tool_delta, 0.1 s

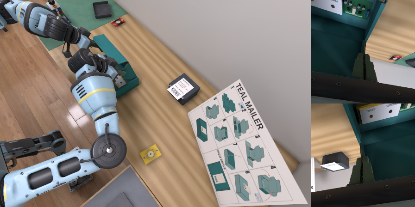R -123 604 453, 49 77 40, -62 -1 78, 2. L -257 603 614, 48 77 42, -67 0 75, 2. Base. Camera 769, 4 89 45, 100 -5 0

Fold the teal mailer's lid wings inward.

R527495506501477501498 L527503504499477498498 B500500500
